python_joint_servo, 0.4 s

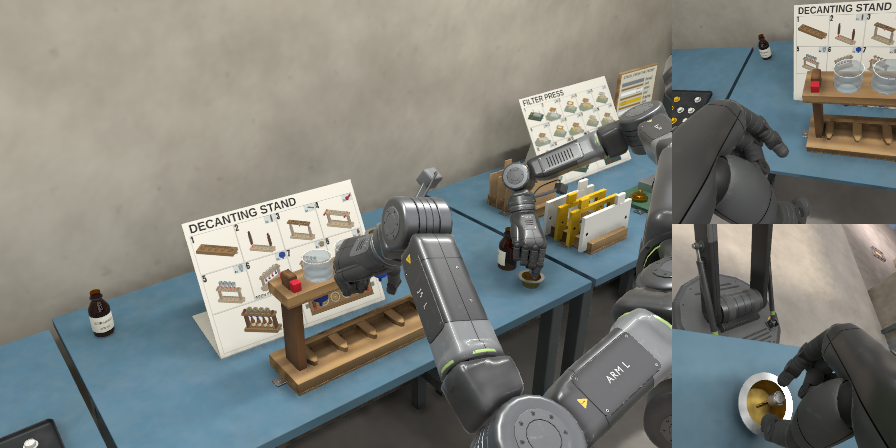R joints 77 76 -105 87 124 -77 -121, 308 -418 46, 0 0 -100, -50 87 0, 17, tips 15 24 124, 15 69 125, 6 43 74, -10 40 66, -21 39 60. L joints 70 68 -45 120 82 -75 57, 439 232 348, 0 -42 -91, -100 0 0, 26, tips 15 -18 124, 15 -75 126, 6 -43 74, -10 -41 66, -22 -39 59. Torso joints 337. Base. Camera 72 1050 910, 41 -79 -45, -90 -44 -4
right.servo_j([1.343, 1.320, -1.839, 1.511, 2.162, -1.344, -2.114])
right.gripper.move(0.017)
right.move_thumb(0.015, 0.024, 0.124)
right.move_index(0.015, 0.069, 0.125)
right.move_middle(0.006, 0.043, 0.074)
right.move_ring(-0.010, 0.040, 0.066)
right.move_little(-0.021, 0.039, 0.060)
left.servo_j([1.224, 1.194, -0.784, 2.089, 1.432, -1.300, 0.987])
left.gripper.move(0.026)
left.move_thumb(0.015, -0.018, 0.124)
left.move_index(0.015, -0.075, 0.126)
left.move_middle(0.006, -0.043, 0.074)
left.move_ring(-0.010, -0.041, 0.066)
left.move_little(-0.022, -0.039, 0.059)
torso.move(0.337)
base.move(0.000, 0.000, 0.000)

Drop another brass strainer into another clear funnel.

right.servo_j([1.344, 1.320, -1.838, 1.514, 2.161, -1.343, -2.112])
right.gripper.move(0.010)
right.move_thumb(0.015, 0.029, 0.124)
right.move_index(0.015, 0.064, 0.125)
right.move_ring(-0.010, 0.040, 0.065)
right.move_little(-0.021, 0.039, 0.059)
left.move_index(0.016, -0.075, 0.125)
left.move_middle(0.006, -0.044, 0.074)
left.move_ring(-0.010, -0.041, 0.065)
left.move_little(-0.021, -0.039, 0.059)
